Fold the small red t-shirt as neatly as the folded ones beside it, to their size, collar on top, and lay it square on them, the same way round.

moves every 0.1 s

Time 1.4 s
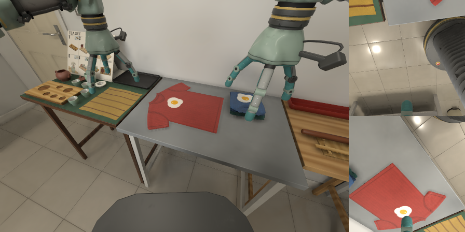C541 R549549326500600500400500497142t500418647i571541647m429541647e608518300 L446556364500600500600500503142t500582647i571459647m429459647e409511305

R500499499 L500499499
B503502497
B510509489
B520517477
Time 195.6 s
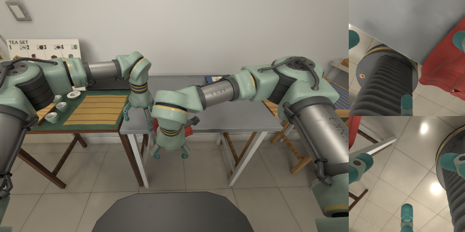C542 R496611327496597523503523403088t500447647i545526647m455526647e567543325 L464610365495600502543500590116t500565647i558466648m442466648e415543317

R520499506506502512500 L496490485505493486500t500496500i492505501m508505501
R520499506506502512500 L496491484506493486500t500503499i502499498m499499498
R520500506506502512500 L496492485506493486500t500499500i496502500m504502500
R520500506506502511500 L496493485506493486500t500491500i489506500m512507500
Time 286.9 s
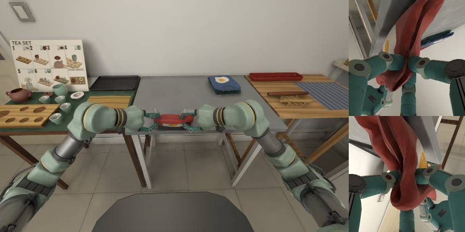C542 R511600355430553549439491422008t500488643i512506644m492505642e599610293 L483600355567553552434508575002t500509643i509495643m491498642e399609287

R500485497485500499500 L500485497485500500500
R500486497485499500500m524486480 L500486496485500499500
R500486497485499500500 L500486496484501499500
R501487497485500500500 L500487496484500499500
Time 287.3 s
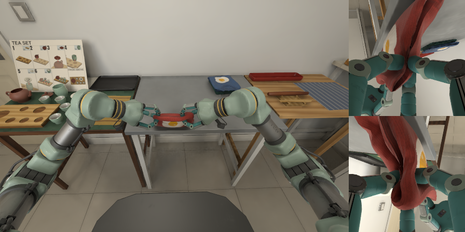C542 R511596355430560539439479424007t500488643i513506644m493505642e598603299 L483596354567560543435521573002t500509643i509495643m491498642e399603293

R500487496485500499500 L500487497485500500500
R501487496484500499500t500520488 L500487496485500500500
R500488496484500499500i470484477 L500488496485500500500i473515478
R501489496485500500500 L500489496485500500500
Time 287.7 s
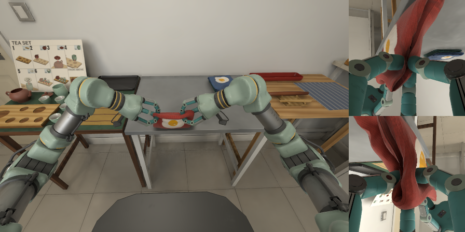C542 R511593353431566529439467428007t500488643i513506644m493505642e597597303 L483593353567566532435533568002t500508643i509495643m491498642e400597298

R500490496485500500500 L500490496485500499500
R501491496486500500500 L500491496486500499500
R500492496487500500500 L500492496487500499500
R500492496488500500500 L499493496487500500500
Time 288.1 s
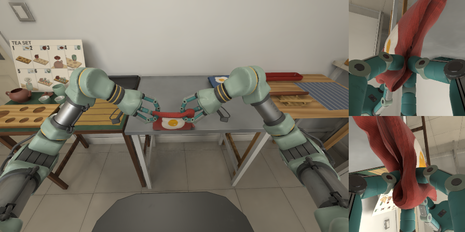C542 R511591352431570519438457434007t500489643i513506645m493505642e596593307 L483591351568570522435543563002t500508643i509495643m491499642e402593301

R500493496488500500500 L500493496488500500500
R501493495488500499500 L500493496488500500500
R501494495488500499500i469484476 L500493495488500500500
R501494495488500499500m523485480 L500494495488500500500
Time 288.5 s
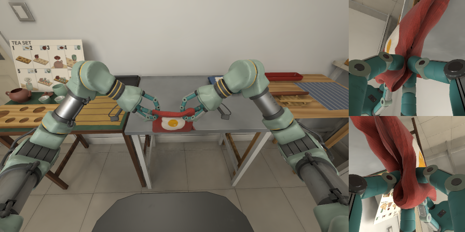C542 R511589351431572510438449440007t500489643i514506645m494506642e594590309 L483589350568572513435551557002t500508643i509495643m491499642e403589303

R501495496488500500500 L499495495488500500500
R500495495488500500500 L500496496488500500500
R500496496489500500500 L499496496489500500500
R500497496 L500497496
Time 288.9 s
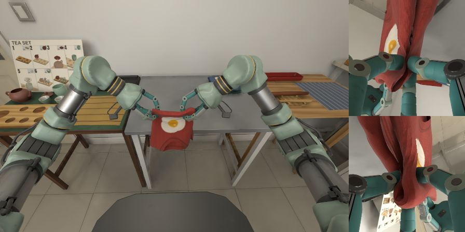C542 R511588349431573501438442447007t500489643i514506645m494506642e593587310 L483588349568573504435557550002t500508642i509495643m491499642e404587305

hold
L500498498498500500500
hold
hold
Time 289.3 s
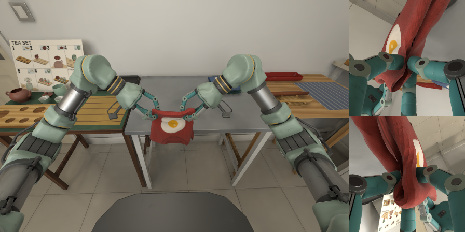C542 R511588349432573499438441448007t500489643i514506645m494506642e593587311 L483588348568573502435559548002t500508642i509495643m491499642e405586306

hold
hold
hold
hold
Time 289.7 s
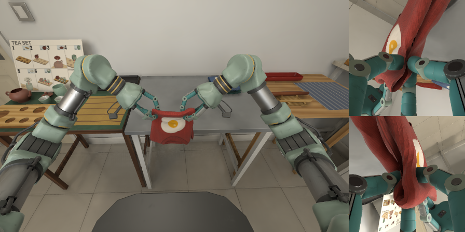C542 R511588349432573499438441448007t500489643i514506645m494506642e593587311 L483588348568573502435559548002t500508642i509495643m491499642e405586306

hold
R500498498 L500499498 B501500500
R501498496 L500499496 B502500500
R501499495 L500499495 B504500500
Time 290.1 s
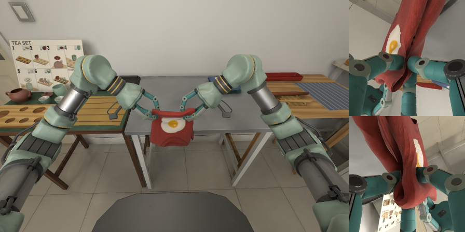C542 R511588349432573499438441448007t500489643i514506645m494506642e593587311 L483588348568573502435559548002t500508642i509495643m491499642e405586306

R501499493 L500499493 B505500500
R500499491 L500498492 B506500500
R500499490 L500499490 B508500500
R500498487 L500498488 B509500500
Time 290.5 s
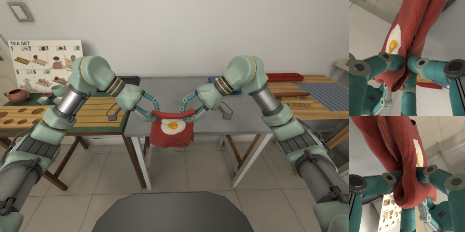C542 R508586347432573499438441448007t500489643i514506645m494506642e590586310 L481586346568573502435559548002t500508642i509495643m491499642e401585305

R501499487 L500499486 B510500500
R501499485 L500499485 B511500500
R501498483 L500498483 B513500500
R501498482 L500498482 B514500500
